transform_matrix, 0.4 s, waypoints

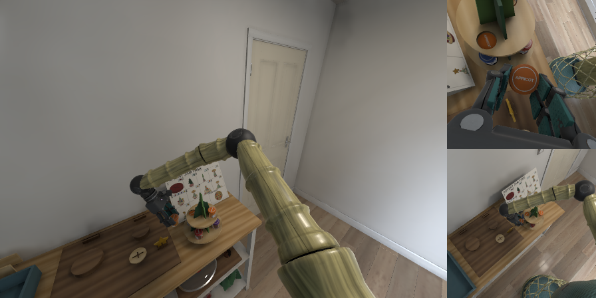R 734 -71 210, -23 -41 -88, -87 49 1, 43. Camera 132 -44 828, 81 -43 -40, -47 -88 0
matrix: -0.427 -0.874 -0.232 0.734 -0.773 0.486 -0.409 -0.071 0.470 0.005 -0.883 0.210; gripper: 0.043

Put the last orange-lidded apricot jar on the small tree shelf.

matrix: -0.564 -0.769 -0.301 0.770 -0.680 0.639 -0.359 -0.148 0.469 0.002 -0.883 0.210; gripper: 0.031
